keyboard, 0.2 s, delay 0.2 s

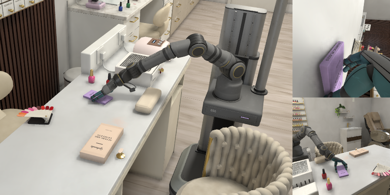R -173 892 1529, -64 69 35, -51 -4 -86, 64, tips 13 2 105, 18 79 106, 3 76 105. Camera 906, 3 50 87, 100 -7 0

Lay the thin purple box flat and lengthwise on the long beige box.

> d2 f1 s3 q8 x15
